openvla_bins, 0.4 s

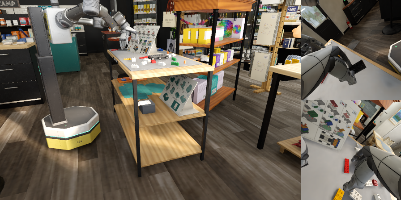R -154 -501 1681, 1 92 38, 95 -13 28, 55, tips 11 2 134, 16 100 136, 7 47 80, -11 44 71. L -264 -487 1834, 2 92 38, 7 -38 92, 5, tips 17 -35 122, 19 -66 123, 7 -47 73, -11 -44 65. Base. Camera 1167, -2 -92 -38

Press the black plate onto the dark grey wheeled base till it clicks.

128 128 128 128 128 128 135 128 128 128 128 128 128 128 128 128 128 128 128 127 127 128 128 128 128 0 128 128 128 128 128 128 128 128 128 128 128 128 133 106 125
